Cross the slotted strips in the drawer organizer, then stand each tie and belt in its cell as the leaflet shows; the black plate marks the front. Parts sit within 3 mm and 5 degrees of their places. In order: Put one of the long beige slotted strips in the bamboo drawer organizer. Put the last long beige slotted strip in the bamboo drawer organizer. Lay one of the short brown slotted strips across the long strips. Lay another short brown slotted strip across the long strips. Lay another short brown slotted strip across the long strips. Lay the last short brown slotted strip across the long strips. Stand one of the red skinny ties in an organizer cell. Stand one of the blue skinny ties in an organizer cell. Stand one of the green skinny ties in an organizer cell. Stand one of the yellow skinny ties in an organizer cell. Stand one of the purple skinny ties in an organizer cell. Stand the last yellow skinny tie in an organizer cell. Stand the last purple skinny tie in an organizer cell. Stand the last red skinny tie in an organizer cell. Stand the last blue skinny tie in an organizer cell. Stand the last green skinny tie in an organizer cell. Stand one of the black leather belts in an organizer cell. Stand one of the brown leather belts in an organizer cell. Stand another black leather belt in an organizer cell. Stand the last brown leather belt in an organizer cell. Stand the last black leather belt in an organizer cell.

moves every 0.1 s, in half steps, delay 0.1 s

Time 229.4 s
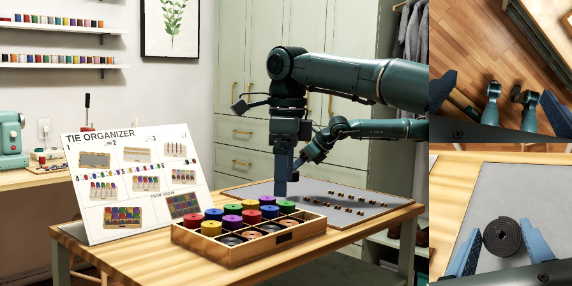C509 R562582633436571530543500590051e672543607 L531551458499600500524500597110e581509403

R495494394500484500500
R495500394500484500500
R497502392498482500500
R497502392498482500500
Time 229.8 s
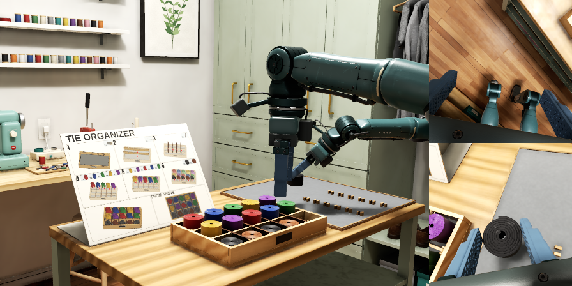C509 R562581610433571523532499595051e674543607 L531551459499600500524500597110e581509403

R497500394500484500500
R495500394500484500500
R495500394500484500500
R497498394500482500500e470480497
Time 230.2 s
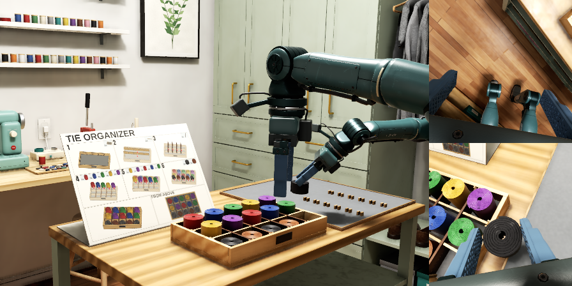C509 R561581587431571514520500598051e671542607 L531551459499600500524500597110e581509403

R497500394498482500500e463482496
R496504402498484500500e459486494
R497512414500488500500
R499522446500492500500
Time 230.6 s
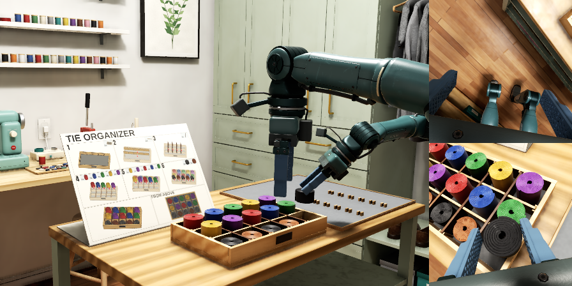C509 R561582565429571505508500600051e663539606 L531551458499600500524500597110e581508403

R502532476
R501528494
R500518500
hold
